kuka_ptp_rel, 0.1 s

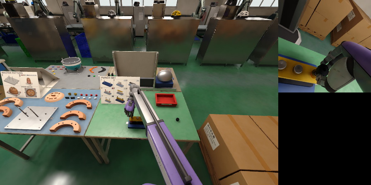R joints -27 84 274 24 -113 -137, 607 350 130, 0 0 -100, -98 20 0, 22, tips 16 30 122, 20 68 123, 4 66 123, -12 62 120, -28 64 107. Torso joints 706. Base. Camera 40 187 894, 74 13 -66, 17 -98 0

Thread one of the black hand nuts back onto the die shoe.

PTP_REL {A1 0.01, A2 -0.15, A3 0.2, A4 -0.03, A5 0.13, A6 -0.08}
GRIP(6.5)
